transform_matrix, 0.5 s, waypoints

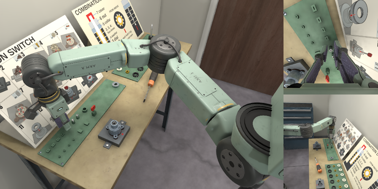R 776 39 861, -3 -8 -100, 94 -33 0, 17. Base. Camera 359 332 1457, 28 -65 -71, -90 -43 4
matrix: 0.334 0.942 -0.028 0.776 0.939 -0.335 -0.081 0.039 -0.086 0.001 -0.996 0.861; gripper: 0.017
base: 0.000 0.000 0.000

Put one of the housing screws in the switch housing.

matrix: 0.335 0.942 -0.025 0.776 0.939 -0.336 -0.080 0.039 -0.084 0.004 -0.996 0.854
